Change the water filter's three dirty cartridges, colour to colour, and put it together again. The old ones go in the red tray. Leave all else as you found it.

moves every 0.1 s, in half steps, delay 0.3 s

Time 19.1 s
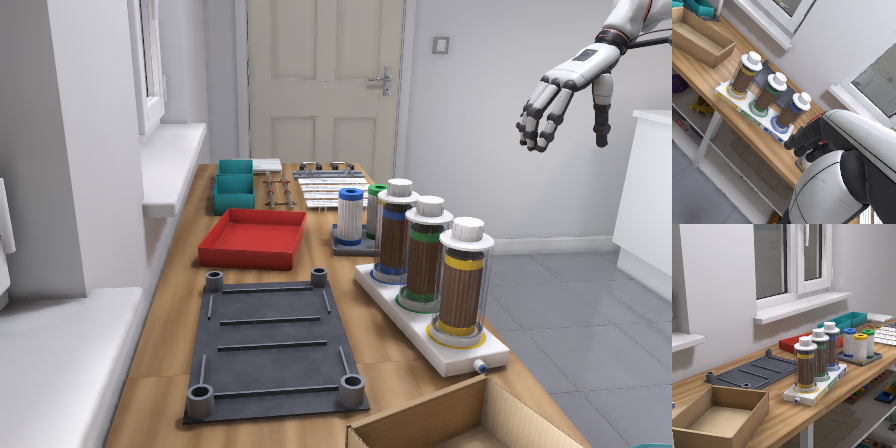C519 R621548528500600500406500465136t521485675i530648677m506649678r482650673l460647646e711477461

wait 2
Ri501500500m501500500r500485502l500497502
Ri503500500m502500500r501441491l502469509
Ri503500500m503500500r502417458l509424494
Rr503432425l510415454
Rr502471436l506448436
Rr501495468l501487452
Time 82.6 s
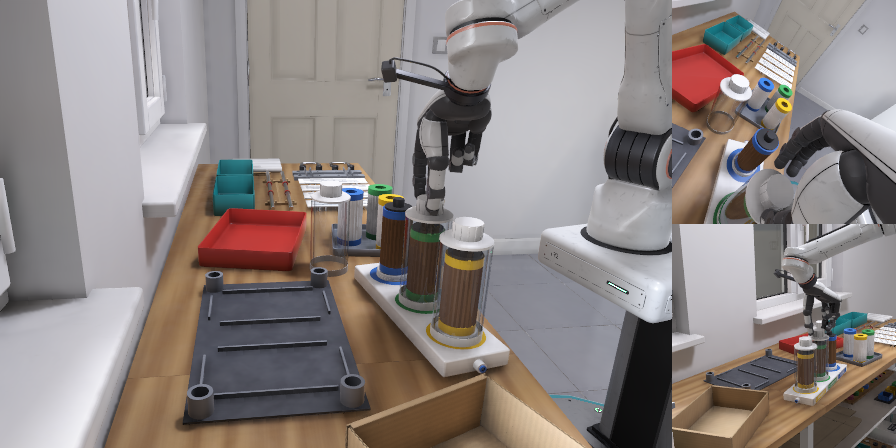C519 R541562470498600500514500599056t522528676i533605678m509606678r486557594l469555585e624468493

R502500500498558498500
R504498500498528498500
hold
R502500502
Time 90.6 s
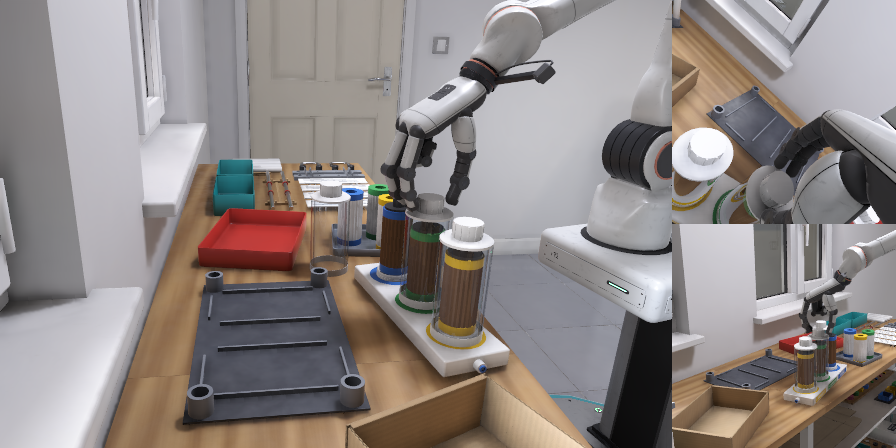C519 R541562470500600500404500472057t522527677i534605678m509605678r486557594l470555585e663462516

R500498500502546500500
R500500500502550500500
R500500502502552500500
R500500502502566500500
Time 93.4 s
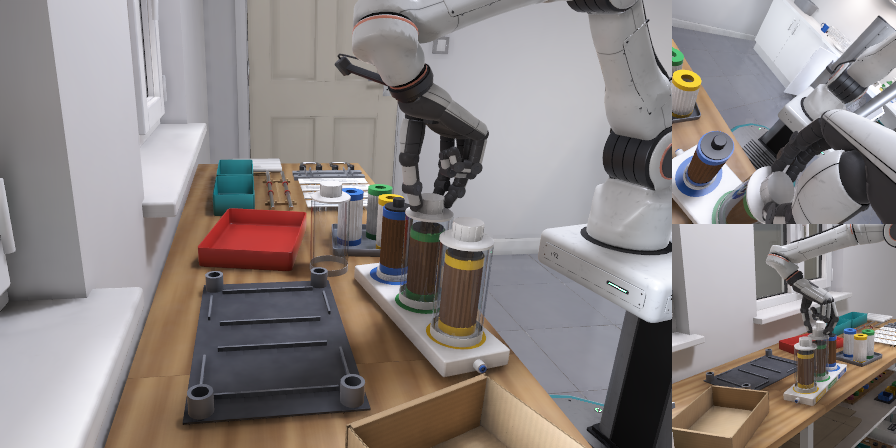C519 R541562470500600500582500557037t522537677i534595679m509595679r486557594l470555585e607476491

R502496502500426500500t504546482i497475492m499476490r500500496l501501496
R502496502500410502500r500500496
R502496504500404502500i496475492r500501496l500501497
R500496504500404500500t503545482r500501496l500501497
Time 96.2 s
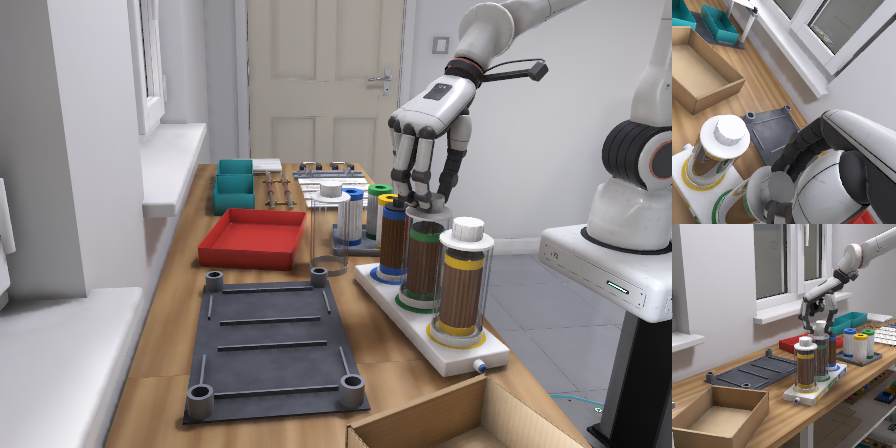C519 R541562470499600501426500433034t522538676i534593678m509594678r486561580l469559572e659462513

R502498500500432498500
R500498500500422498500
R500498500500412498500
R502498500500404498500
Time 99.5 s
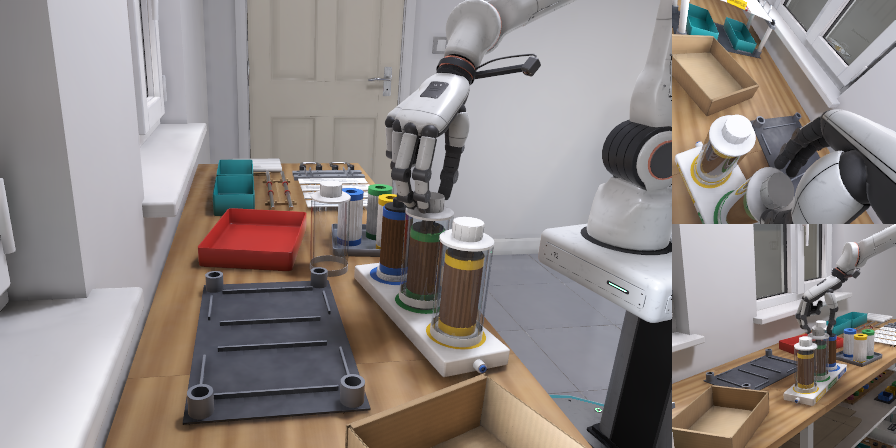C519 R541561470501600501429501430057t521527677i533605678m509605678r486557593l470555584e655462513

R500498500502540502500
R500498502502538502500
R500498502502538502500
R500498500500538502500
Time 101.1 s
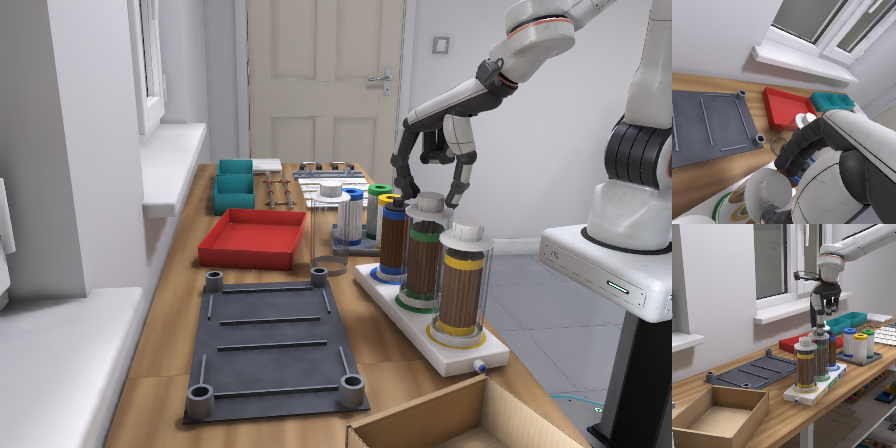C519 R541561470499600499430500572057t521527677i533605678m509605678r486557593l470555584e649462510

R502502500502604496500
R502502500500606496500
R500502500500606496500
R502502500498598496500
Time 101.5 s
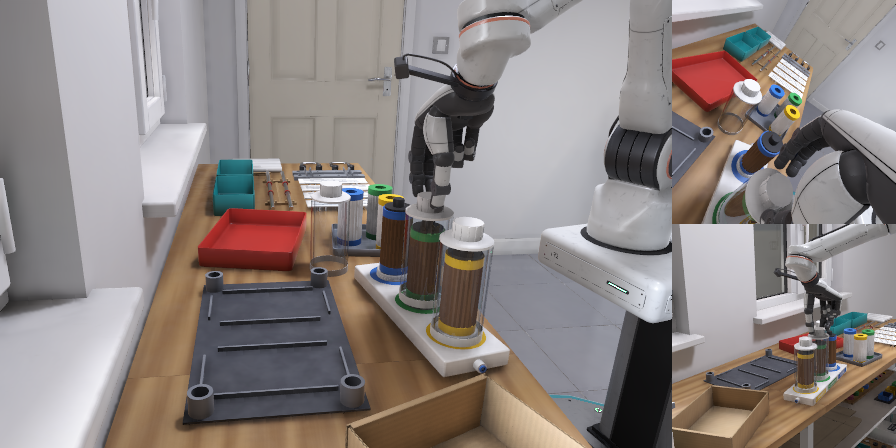C519 R541561470499600500501500600057t521527677i533605678m509605678r486557593l470555584e630466496

R502502500498584498500
R502500502498562498500
R502500502498530498500
R502498502498508498500
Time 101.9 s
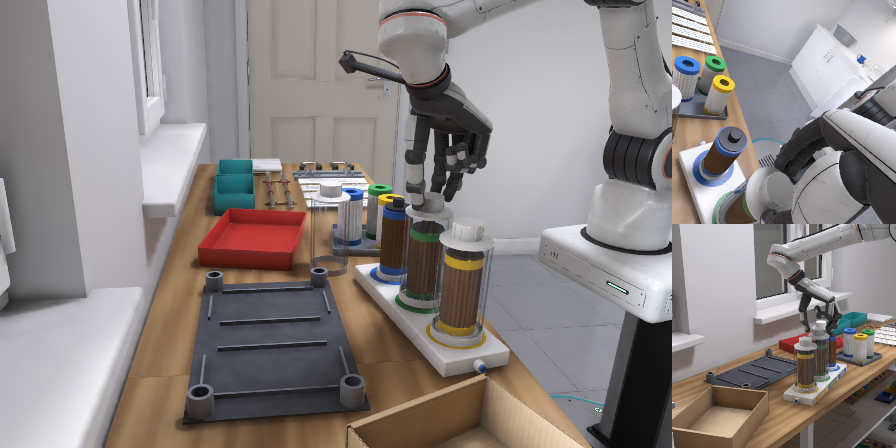C519 R541561470499600500569501572057t521527677i533605678m509605678r486557593l470555584e613473490

hold
hold
R500504502t500505500i500495500m500495500
R500506502t500510500i500489500m500489500
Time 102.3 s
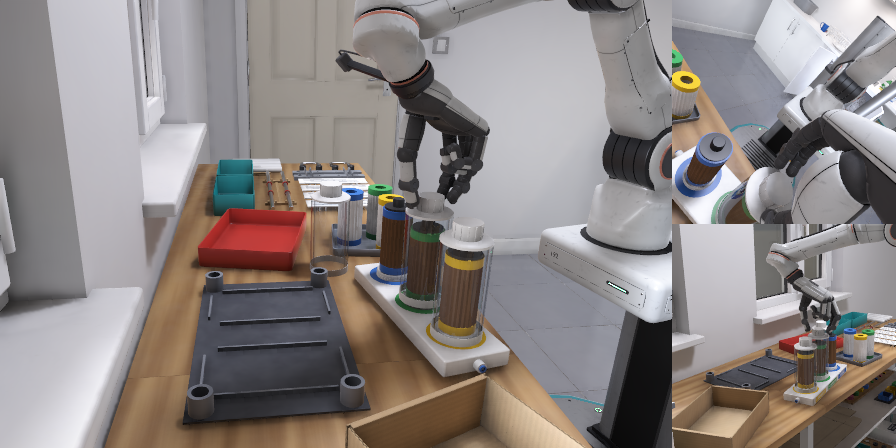C519 R541561470500600500583500556057t521527677i533605678m509605678r486557593l470555584e608476491

R502504502500498500500t500512500i500487500m500487500
R502500502t500511500i500494500m500494500
R502498502500498500500t500502499i500497499m500498499
R502500502500494500500t501519494i499489496m499490495r500500498l500501498
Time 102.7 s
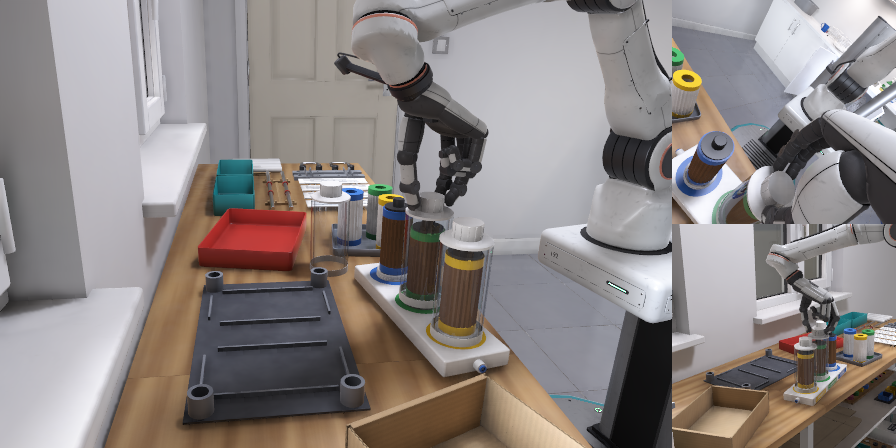C519 R541562470500600500582500557042t522534677i533597678m509598678r486557593l470555584e608476491

R502500502498472500500t503536487i498480494m499481492r500500496l501500496
R502498502498446500500t504546482i497476492m499477490r500500496l501501496
R502496502500424500500m499478491r500500496l501501496
R502496502500412502500t505546482i496475492m499477491r500500496l501501496
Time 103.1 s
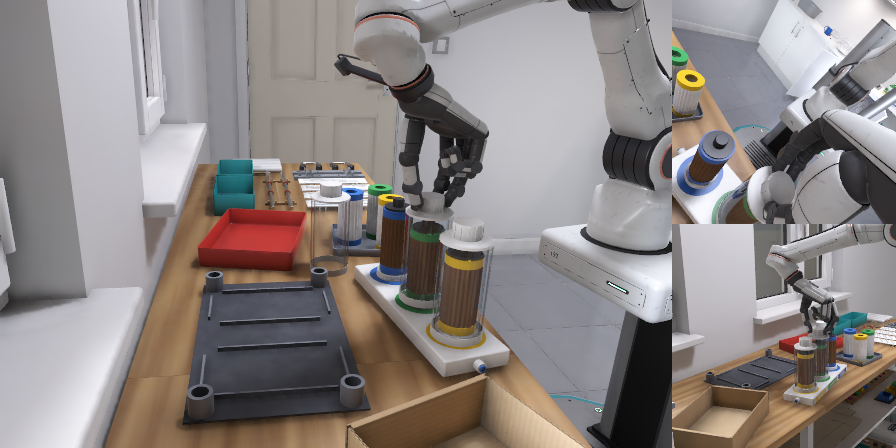C519 R541562470500600500579500561035t522537676i534594678m509594678r486557592l470556583e608476491

R502496502500406502500r500501496
R502498502500402502500r500501496l500501497
R502498502502402500500t504544483i496477492m500479491r499501496l500501497
R500498504500404500500t503541485i497478493m500480492r499501496l500501497
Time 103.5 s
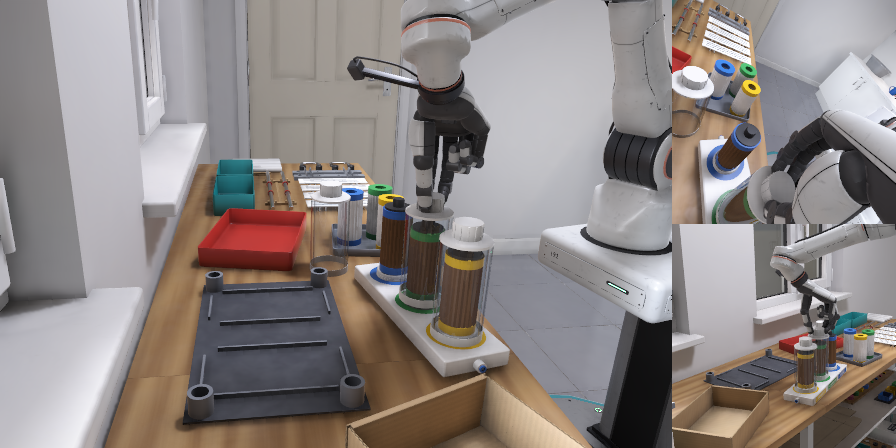C519 R541562470501600499533501594034t522538676i534593678m508593677r486557586l470557578e617471491

R500498504500404502500t503539486i497479494m500481493l500501497
R502498504500402502500t503538487i497480494m500482493r500502498l500501498
R500498504500402502500t503536487i497482494m500483493r500502498
R501500506498406500500t503534489m499484494
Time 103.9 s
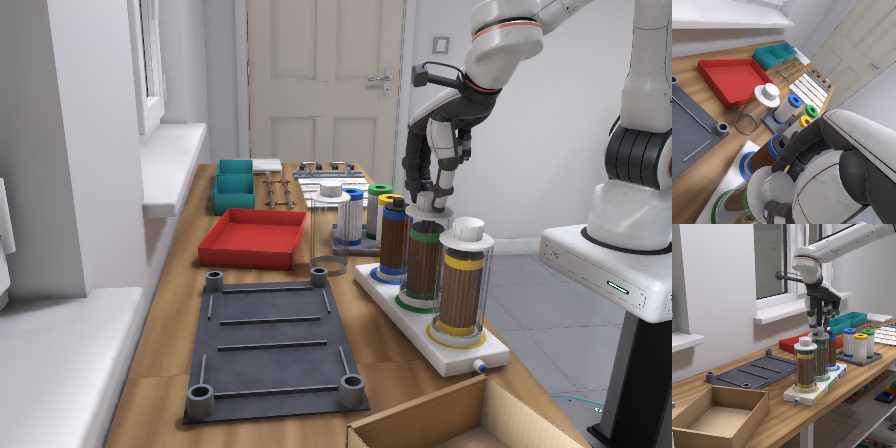C519 R541562470502600500462501592034t522538676i534593678m509593678r486558582l470558574e633464499

R500500504498416502500t503533489i497483495r499502499
R500500504498426502500t502534489
R502500504498434500500t502535489
R500500504498446500500t503539486i497480494m500483493
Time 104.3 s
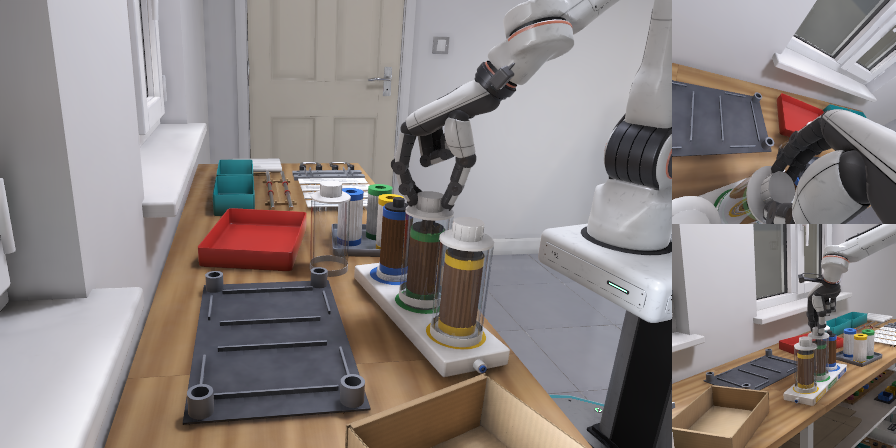C519 R541562470502600501410501545034t522537676i534593678m509593678r486560580l469559572e651462512

R500500504498456500500m500482493
R502500504498460500500
R500500504498462500500t502540486
R500500504498462500500
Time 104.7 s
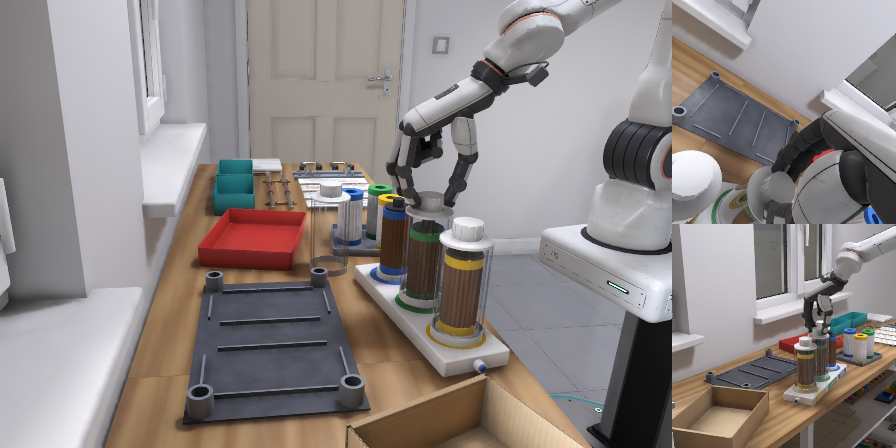C519 R541562470501600501400501500034t522538676i534593678m508593678r485561580l469559572e661462517

R500500504498462500500
R500500504498464498500
R500500502498464498500
R500500502498462498500t502538487
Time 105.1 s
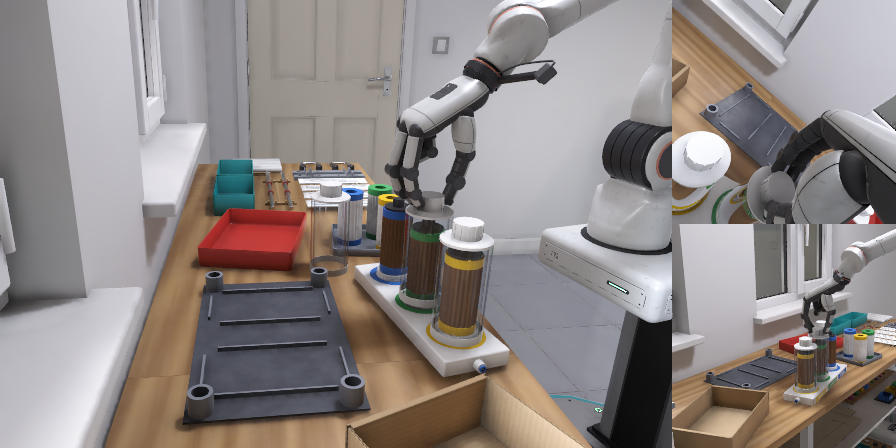C519 R541562470500600501404500471034t522538676i534593678m509593678r485561580l469559572e663463516

R500500502498462500500
R500500502498458500500
R500500502500454498500
R500498502498452498500
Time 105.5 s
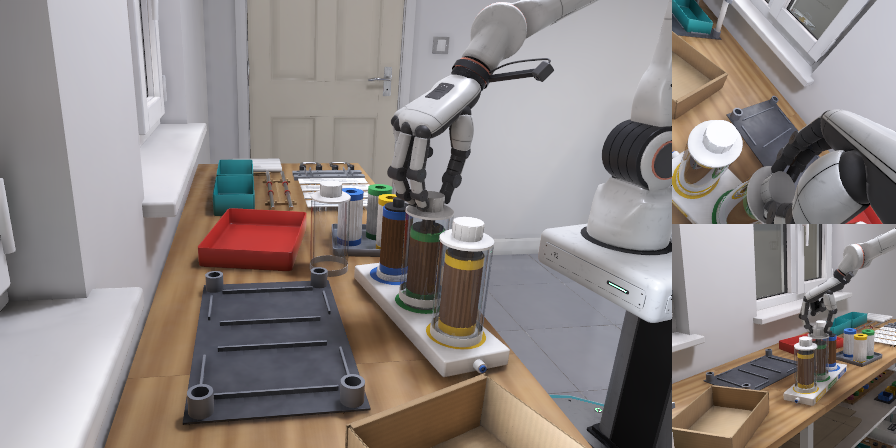C519 R541562470500600501416500446034t522538676i534593678m509593678r485561580l469559572e662462514

R500498502498450498500
R500498502498440498500
R500498502500430498500
R498498502500420498500
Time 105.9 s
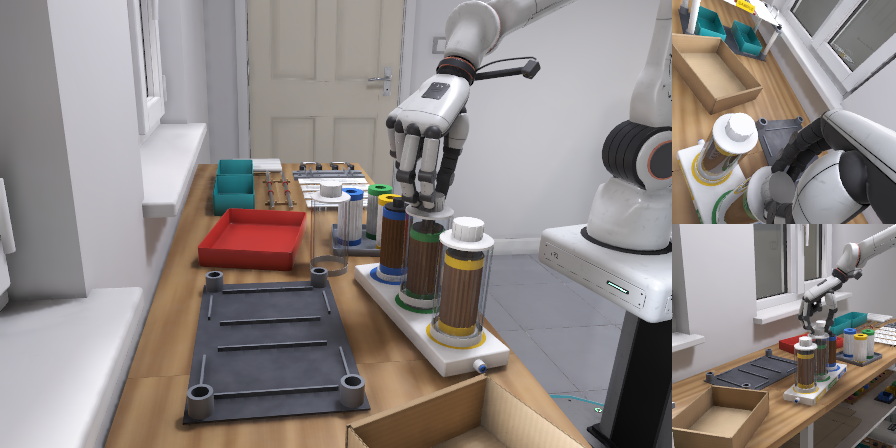C519 R541562470499600501439500421034t522538676i534593678m509593678r485561580l469559572e655462513

R498498502500412498500t503537487i497481494m500483493
R498496502500406496500
R498496502500404496500
R498496502500412496500
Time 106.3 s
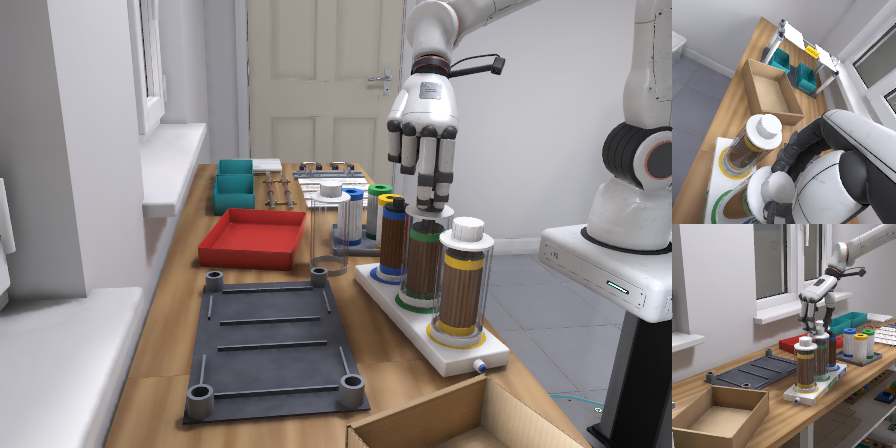C519 R541562470498600501490501401034t522538676i534593678m509593678r485561580l469559572e640462511

R500496500500426496500
R500494500502448496500
R500490500502476498500
R502488500
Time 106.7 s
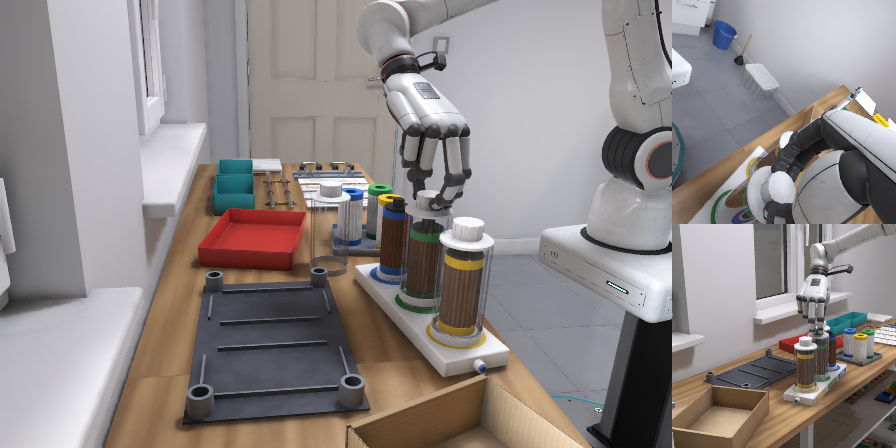C519 R541562470498600499555500416034t522538676i534593678m509593678r485561580l469559572e620467508

R502492502
hold
hold
R502474502500510500500
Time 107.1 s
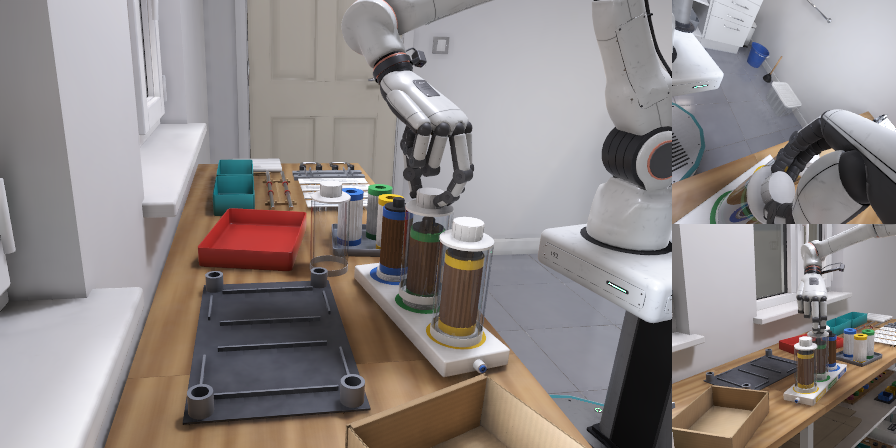C519 R541560470499600499568500427034t521538676i534593678m509593678r485561580l469559572e614470506

R502448502500520500500
R502420502500528500500
R502408500500534500500
R502400500500538500500
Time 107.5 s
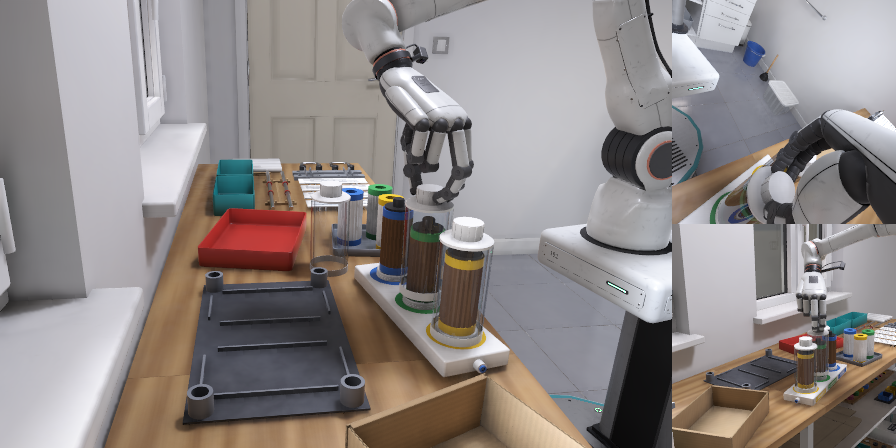C519 R541557470499600500564500423034t521538676i534593678m509593678r485561580l469559572e615470507

R502396502500542500500
R502394502500542500500
R500396498500542502500
R490412477500546502500
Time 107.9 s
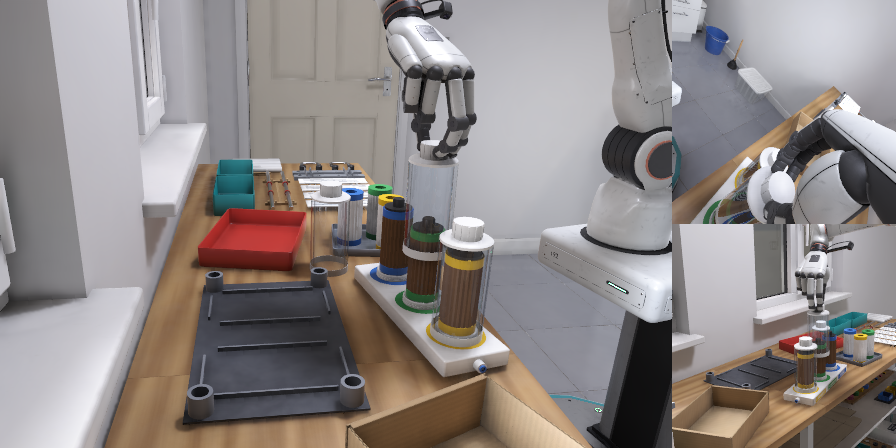C519 R541538470500600500542500409034t521538676i534593678m509593678r485561580l469559572e624466509

R476434452500554500500
R463468427500554500500
R456496414500552502500
R454514410498550504500
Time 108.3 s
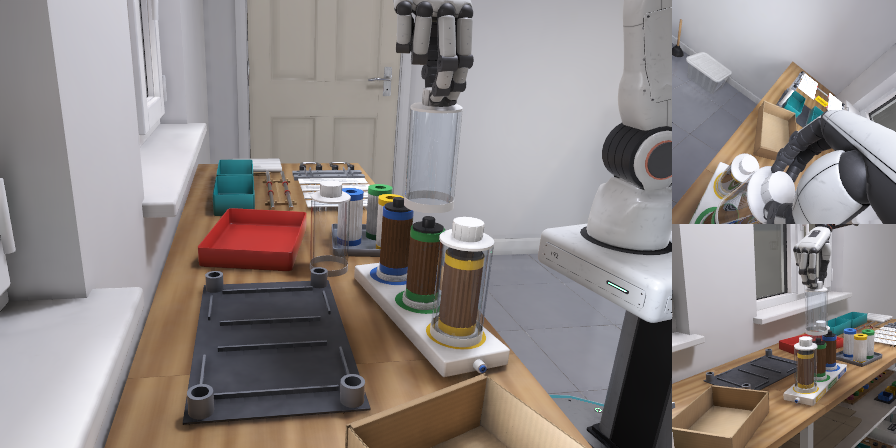C519 R539517467500600500508500400034t521538676i534593678m509593678r485561580l469559572e633464510

R456522412499546506500
R461542423499540506500t504538487i496480493
R468566437498534504500
R481588462498522504500
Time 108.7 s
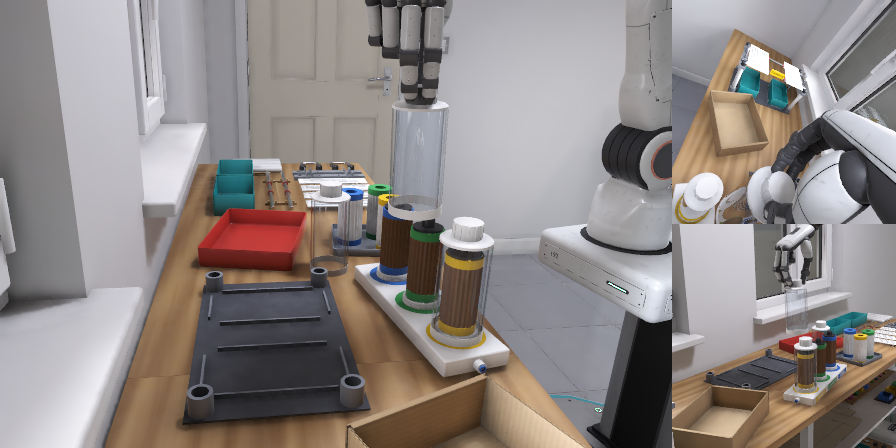C519 R529517449501600501469502405034t521538676i534593678m509593678r485561580l469559572e633464508

R492598481498510504500
R500602496498504504500
R502604502t505539486m499482493
R502606502
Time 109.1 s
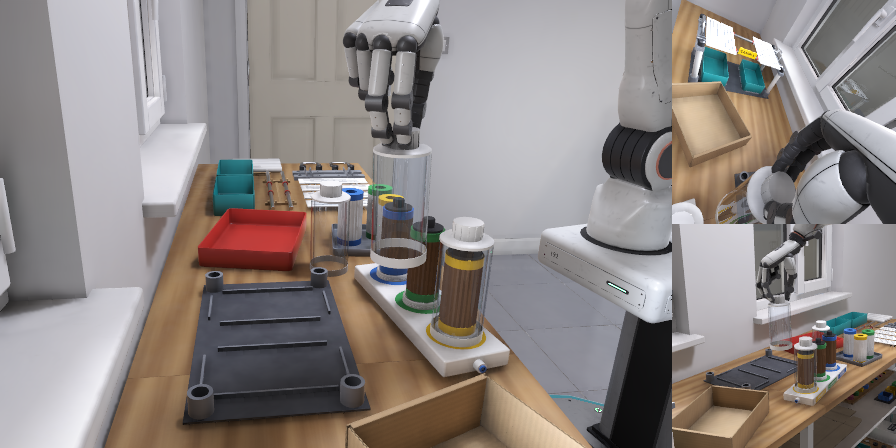C519 R523532437501600501450502414034t521538676i534593678m509593678r485561580l469559572e631464505

R502604502
R502596504
R504584504
R504564504
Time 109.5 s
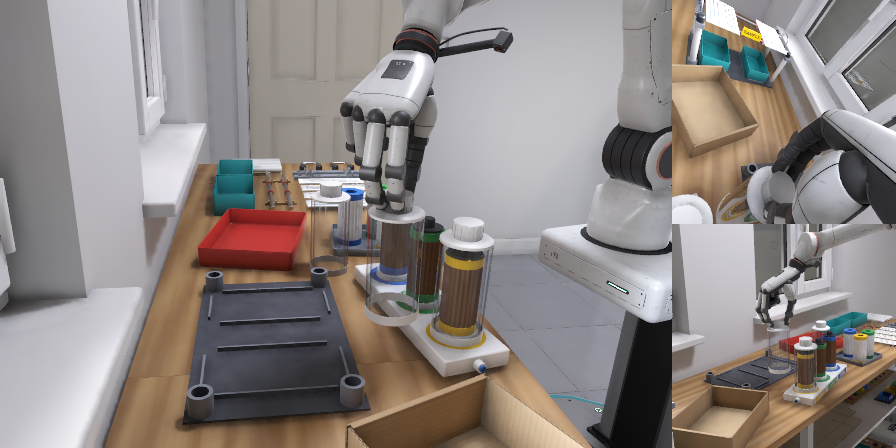C519 R523555436500600501448501414034t522538676i533593678m509593678r485561580l469559572e629465504

R504544502
R502522502
hold
Rt505541485i497478493m500482493
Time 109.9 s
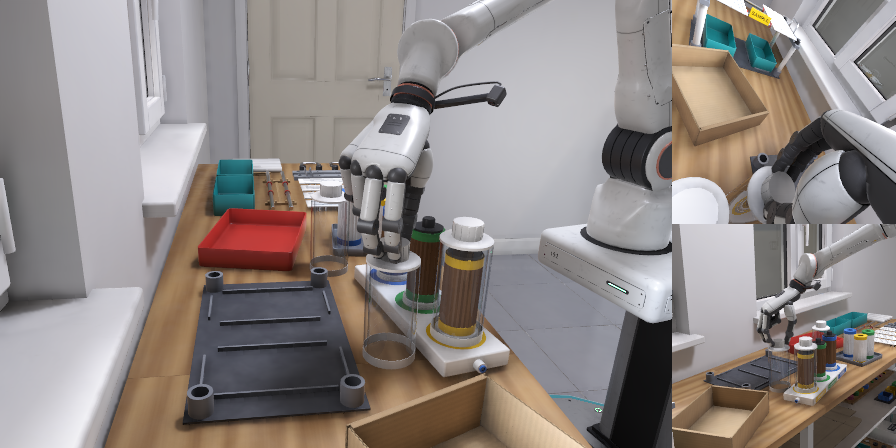C519 R523571436500600501449501414034t522538676i533593678m509593678r485561580l469559572e625466502

hold
Rt503532490i498483495m500486495
R502504502t501511498i499494499m500495499
R500500500t500499500i499501500m499500500
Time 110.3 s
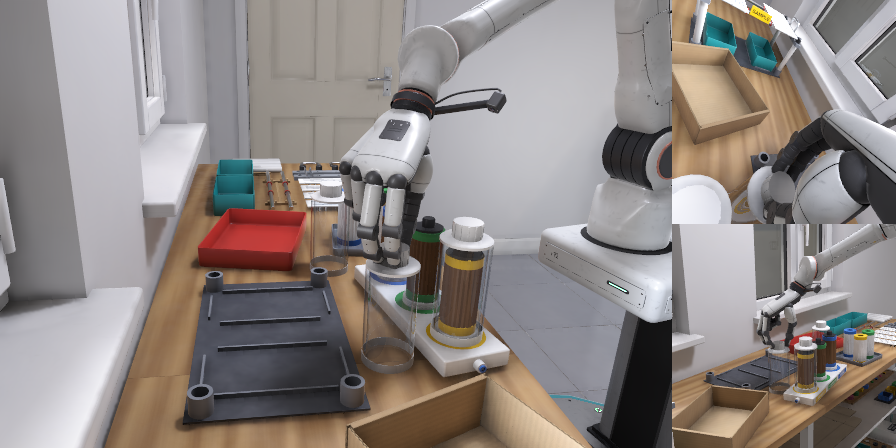C519 R523572436499600501449500414034t522538676i534593678m509593678r485561580l469559572e624466502

Rt500499500i499502500m499501500
R502500502t500499500i499502500m500502500
R502498502t500499500i500502500m500503500
R502494502t500496500i500505500m500506500r500499502l500499502
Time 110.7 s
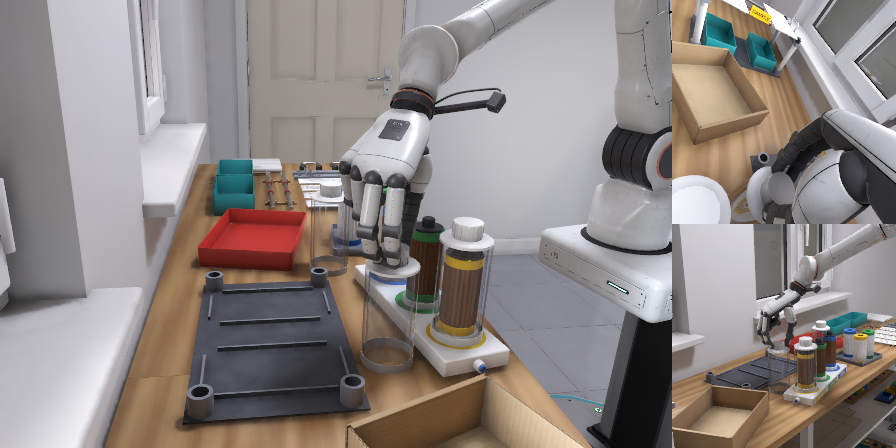C519 R522572436499600501449500414038t522535677i534594678m508594678r485561580l469559572e624466501

R502476502t500490500i500511500m500511500r500500505
R502456502500504500500t500490500i500511500m500511500r500497508l501497507
R500440502500522500500t500494500r500499504l501499504
R502436502500540500500r501496506l502497505
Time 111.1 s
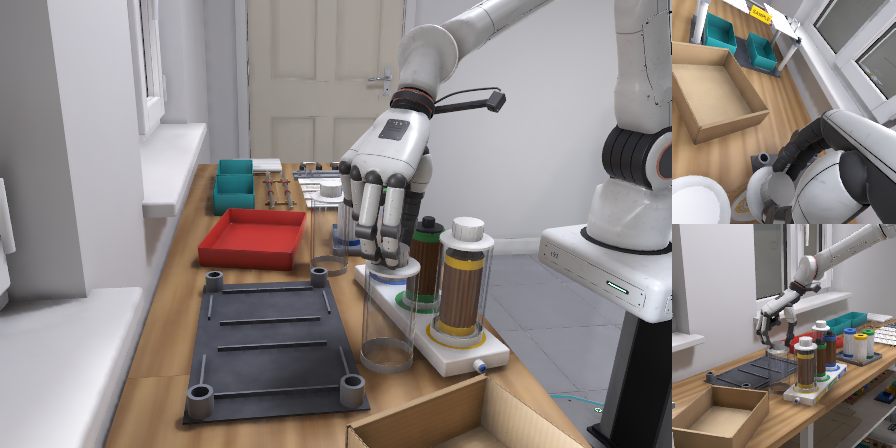C519 R523571436500600501449501414046t522532677i533599678m508599678r485561581l469559573e624466501

R504438502500546500500r501497505l501498504
R504444502502548500500t500501500
R502452502502546502500r500500503l500500502
R506464503502546502500l500501502
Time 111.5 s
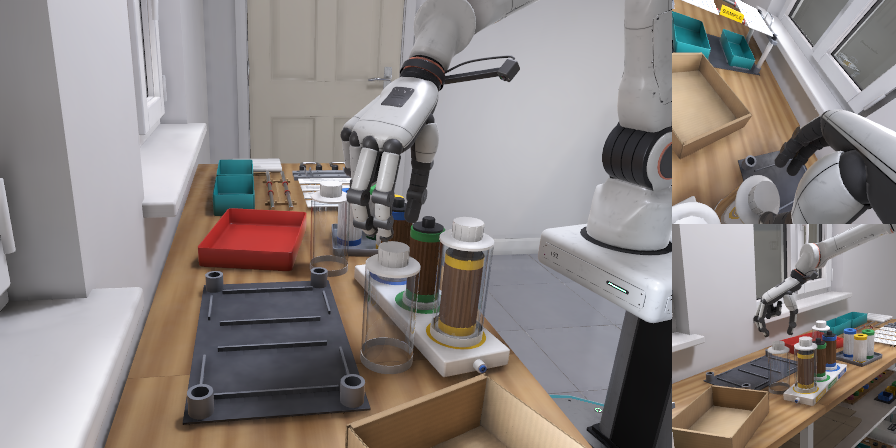C519 R523559436500600500433500426063t522524677i534608678m508608678r486557589l470555580e631464503

R512478505502546502500r499501502
R514484505502546500500l500501502
R518490504502548500500
R521496506502552502500
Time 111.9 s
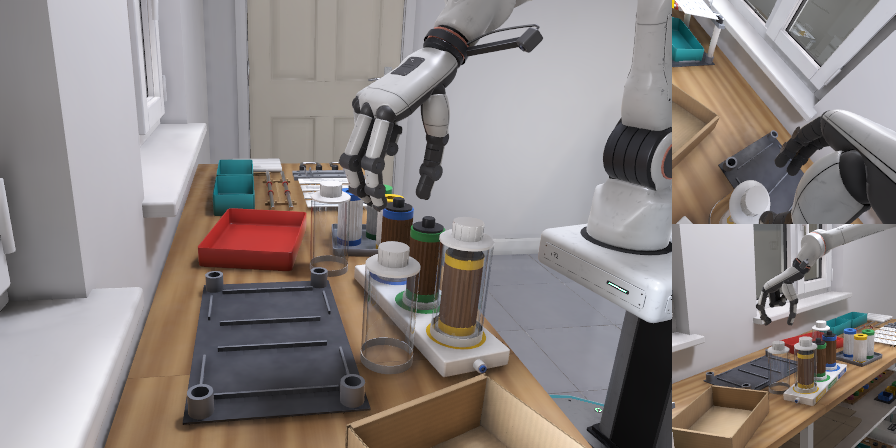C519 R524550436500600500411500454062t522525677i534608678m508609678r486556593l470555583e638463505

R523500506502556502500l501500500
R525500508502562500500
R525498508504566500500
R525498508504566500500
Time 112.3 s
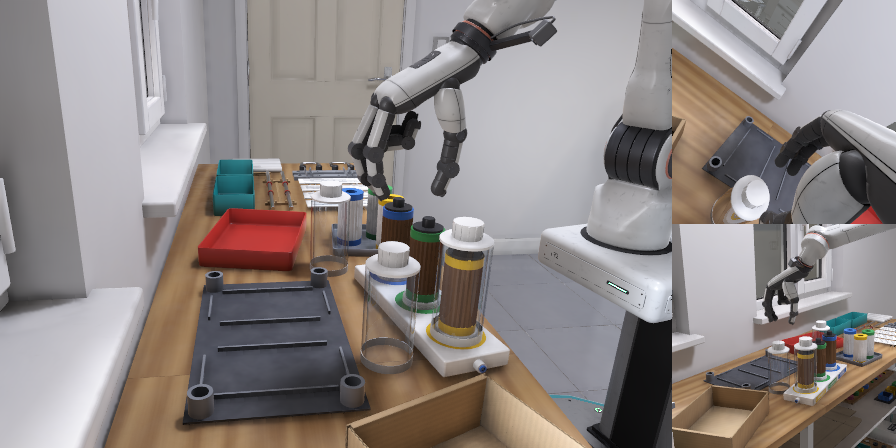C519 R528548437500600500401500490062t522525677i533608678m508609678r486557594l469556585e642462506

R527500506502568500500
R529502507502568498500
R529500507504566496500
R527500508504566496500
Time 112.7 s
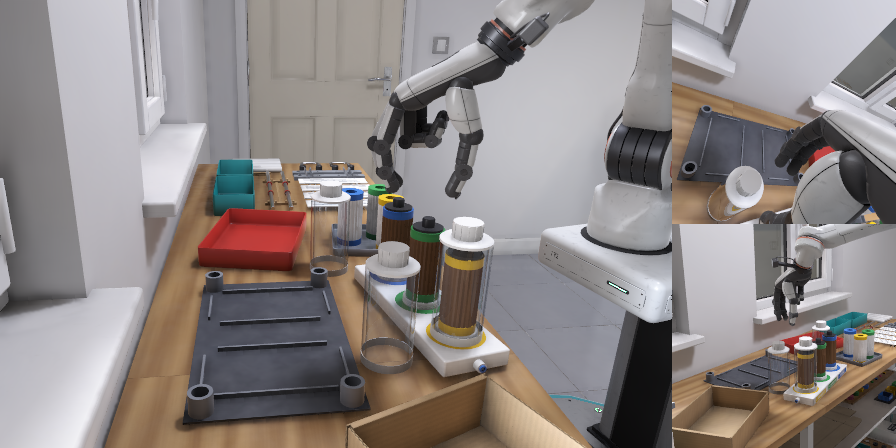C519 R533548439499600499408500539062t522525677i533608678m508609678r486557594l470556584e640463502

R527502506502568498500
R527502508502566498500
R529502507502566496500
R529502507502566496500
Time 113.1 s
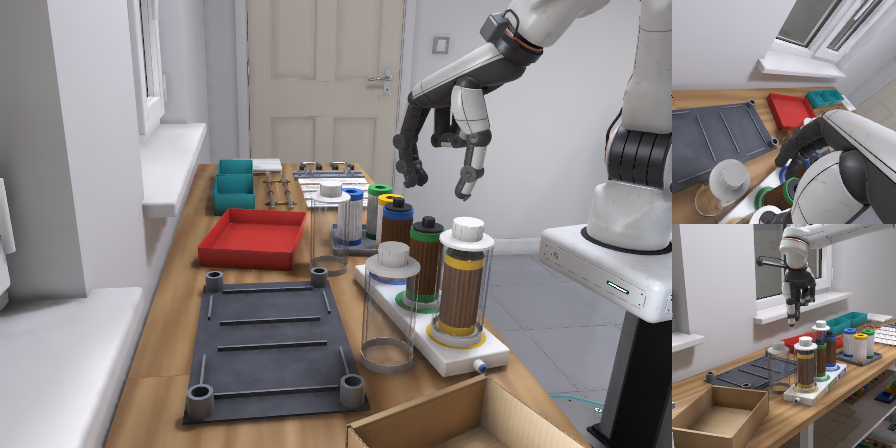C519 R538547440499600499438500579062t522525677i533608678m508609678r486557594l470556584e634465493

R529502507502566496500
R529500507500568496500
R527502508500568496500
R525506508500568496500
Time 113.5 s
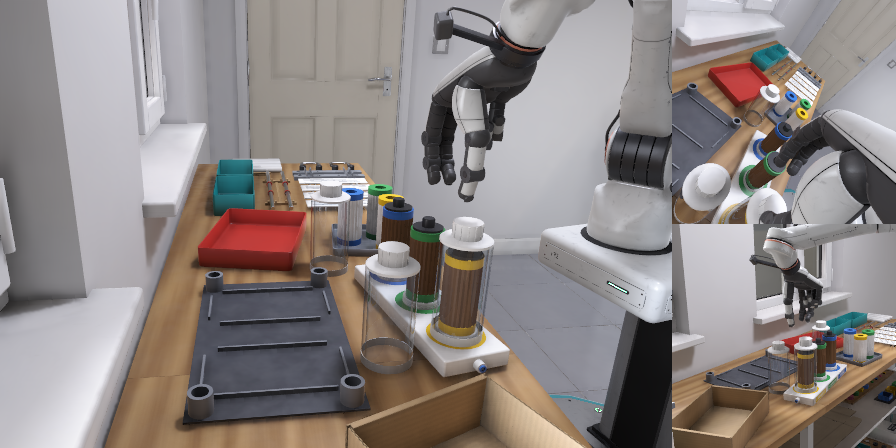C519 R544547441499600500484500599062t522525677i533608678m508609678r486557594l470556584e626469485

R519516506500564498500
R512526505500562498500
R508530503500554496500
R504528502500542496500
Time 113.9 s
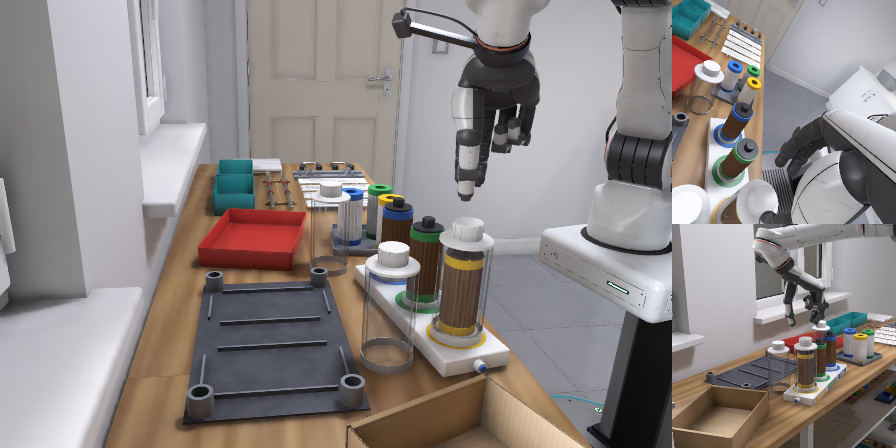C519 R549548442499600500534501594062t522525677i533608678m508609678r486557594l470556584e619474481

R502520504500526498500
hold
R502498502498502498500
hold
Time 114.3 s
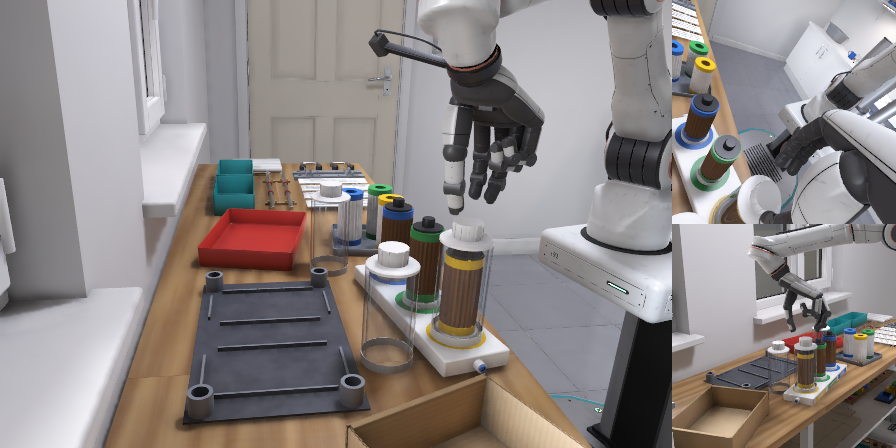C519 R550554443500600500566500575062t522525677i533608678m508609678r486557594l470556584e612477480

hold
R502518504498500502500t500501500i500499500m501499500
R504536504t500510499i500495499m500495499r500500498l500500499
R504538502t500502500i500498500m500498500r501500500l500500501
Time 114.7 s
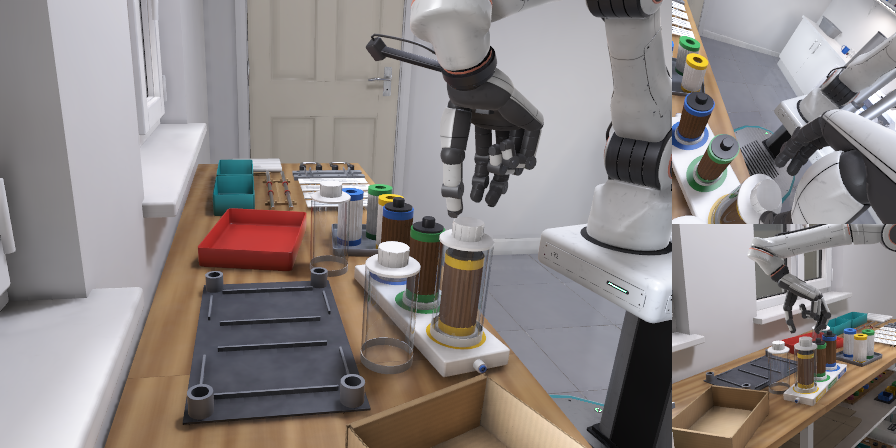C519 R550554443501600500568500574062t522525677i533608678m508609678r486557594l470556584e611478480

R502530502t500508499i500496499m500496499r500500499l500500499
R502518504t499497500i500500501m500500501r500500501l500500501
hold
R502498502500500500500i500501500m500501500
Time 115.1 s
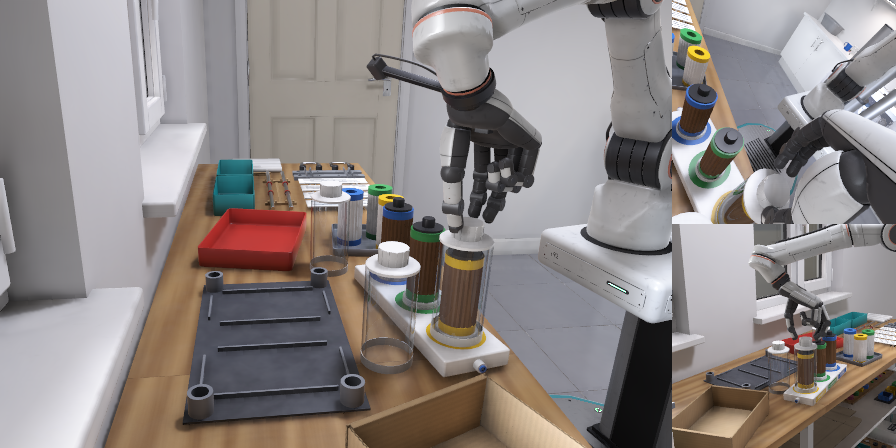C519 R551562442500600499568501574054t522530676i534605678m509605678r486557593l470556584e611478479

Rl501500500
hold
hold
hold
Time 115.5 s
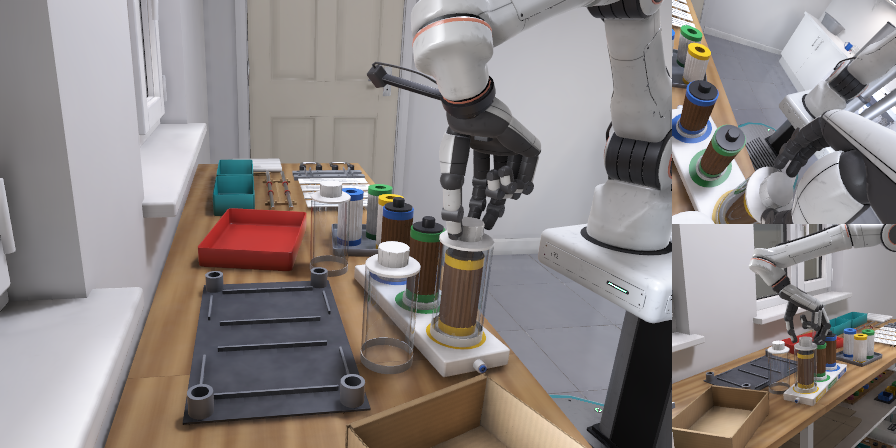C519 R551563442500600499568500574055t521528676i533605678m509605678r486557594l469556585e611478479

R500496504
R501496506
hold
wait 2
R502500500t500505500i500496500m500495500
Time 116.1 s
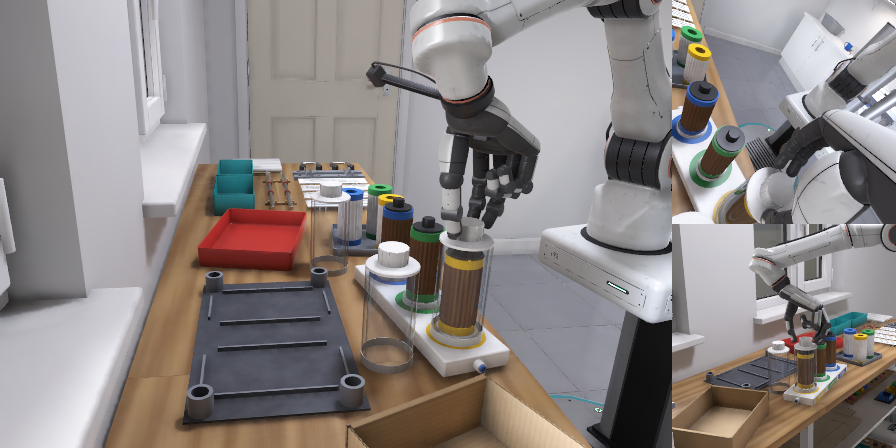C519 R550563443500600499568500574056t521528676i534605678m509605678r486557594l470556585e611478479

R502502500500498500500t500510500i500490500m500489500
R502502500t500511500i500489500m500489500
R502500502500498500500t500510500i500489500m500488500
Rt500498500i500496500m501500500
R502498502500498500500t501515496i499494498m500493497r500500498l500500498
R500500502t503534489i498486495m499485493r500500496l500500496
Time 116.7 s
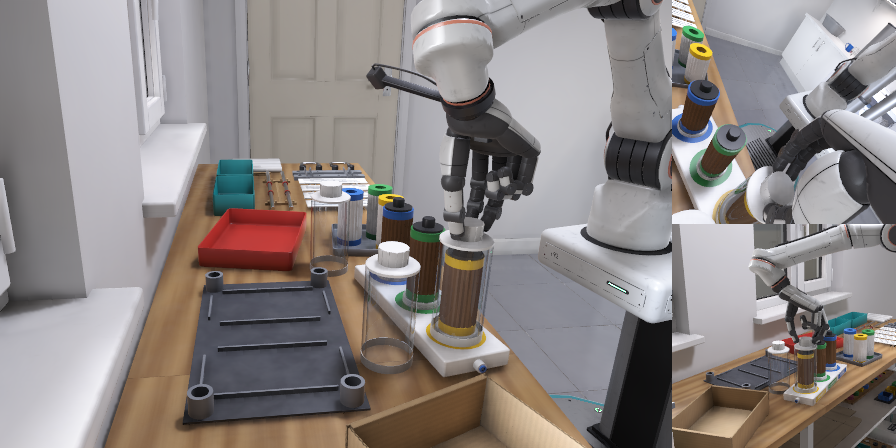C519 R551564442500600500567500574039t521536676i534596678m509596678r486557594l470556585e611479479

R500500502500498500500t505547481i497478492m499478490r500500496l501500496
R502502504t505545483r500500496l501501496
R502504504498498500500t505546482i497477492m499477490r500500496l501501496
R502508504498496500500r500501496
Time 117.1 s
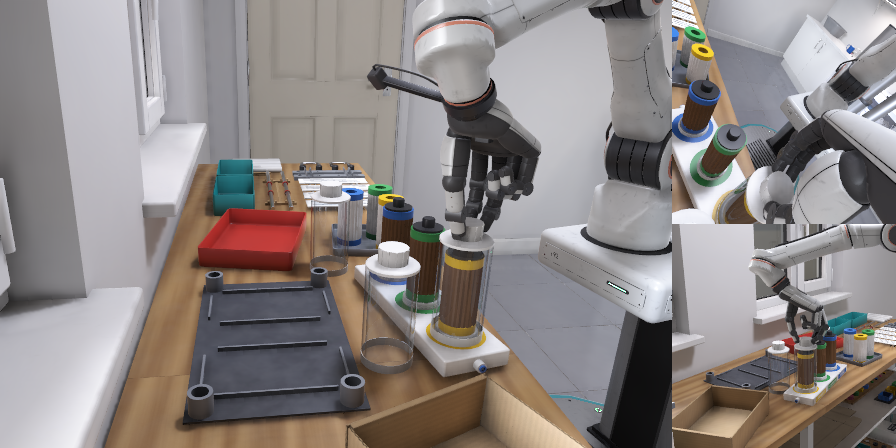C519 R551564442500600500566500575035t521538676i534594678m509594677r486557592l470556583e611479479

R500512504500494500500m498477491r500501496l500501497
R500512504502484500500i496477493r500501496l500501497
R500512504500468500500
R500512504500452500500r499501496l500501497
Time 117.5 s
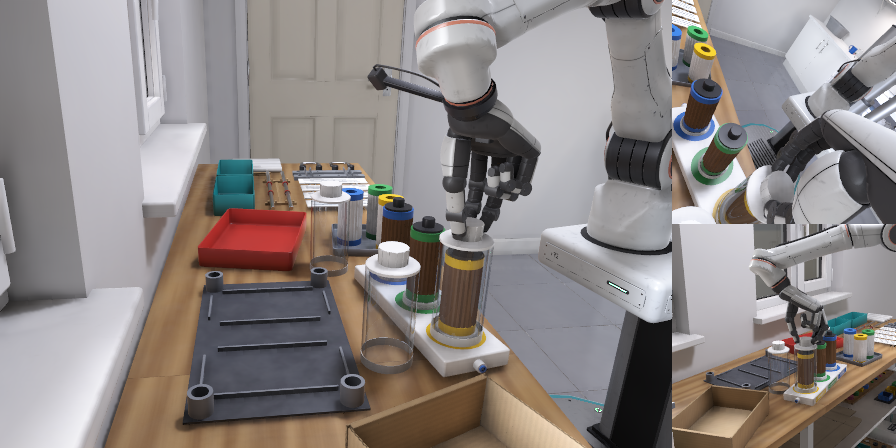C519 R551564442500600499565501576034t522539676i534594677m509593677r486557587l470557578e611478479

R500512504502440500500
R498512504502424500500
R498510504502410500500r500502499l500501499
R498510504502404500500
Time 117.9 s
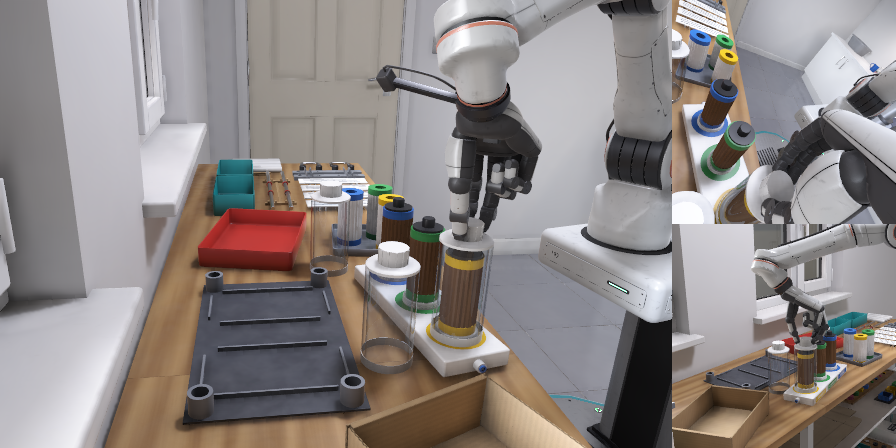C519 R551564442500600499547501588033t527539676i533594678m507591677r486558582l470558574e615476479

R498510504502404500500
R498508504500404500500t502546482r499502499
R498506504500406500500
R498506504500406500500
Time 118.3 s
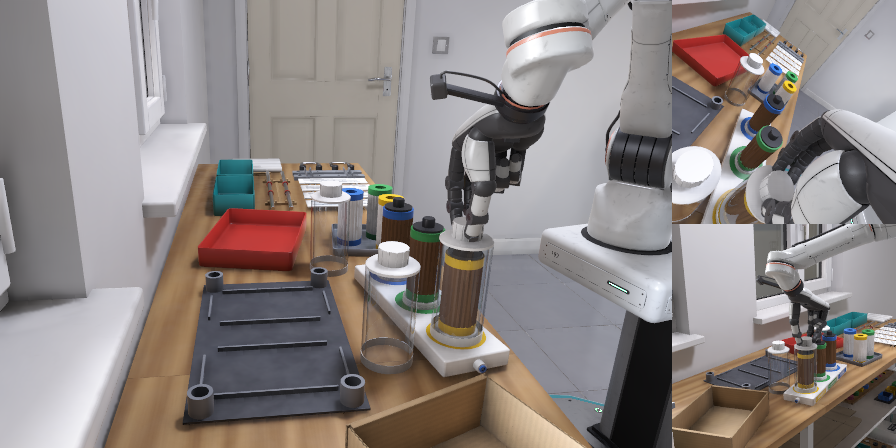C519 R551564442500600499488501599033t525539676i533594678m507592677r486560580l469559572e626470484

R498504504500404502500
R498504504500406502500
R498502502500408502500
R498502502498418500500t503546482
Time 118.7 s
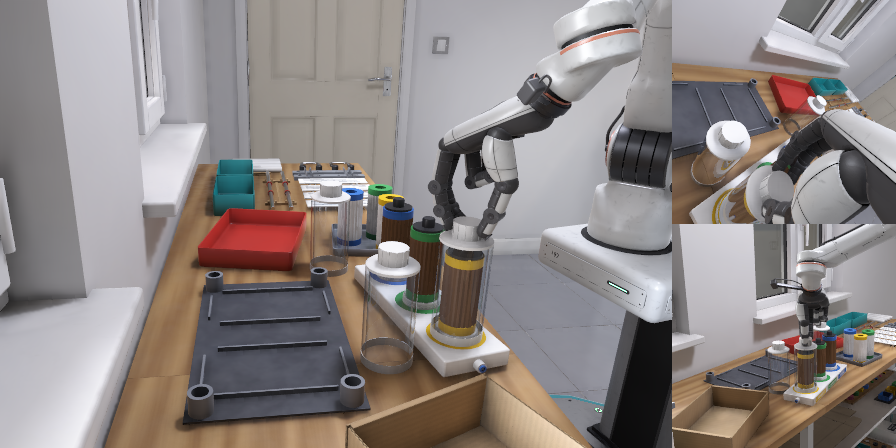C519 R551564442501600500432501574033t525539676i533594678m507592677r485561579l469560572e640463499

R500502502498430500500
R500502502498440500500
R500500502498448502500
R500500502498458500500
